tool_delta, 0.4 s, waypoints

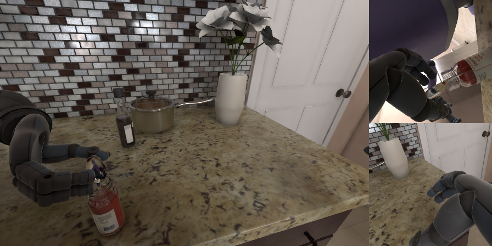R 285 145 151, -64 65 41, 54 0 84, 70, tips 17 -3 105, 26 83 107, 7 83 107. L -137 152 168, 95 29 12, -15 8 99, 45, tips 17 -9 106, 26 -69 107, 7 -69 107. Camera 276, 0 43 90, 100 0 0

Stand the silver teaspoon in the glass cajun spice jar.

R500500500500500500501i500501500m500501500 L494500497500500500525t500511499i500486499m500486499
